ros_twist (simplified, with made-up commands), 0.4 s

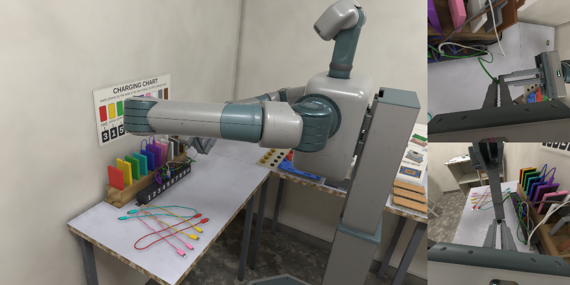R 555 -68 149, 0 83 -56, 95 -17 -25, 11. L 562 -44 164, -1 -56 -83, 0 -83 56, 7. Base. Camera -51 961 733, 44 -80 -41, -86 -50 6

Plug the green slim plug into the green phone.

right_twist: {linear: {x: 0.001, y: -0.001, z: 0.000}, angular: {x: 0.00, y: -0.01, z: 0.00}}
right_gripper: {position: 0.029}
left_twist: {linear: {x: 0.000, y: 0.000, z: 0.000}, angular: {x: 0.00, y: 0.00, z: 0.00}}
left_gripper: {position: 0.000}
cmd_vel: {linear: {x: 0.000, y: 0.000}, angular: {z: 0.000}}
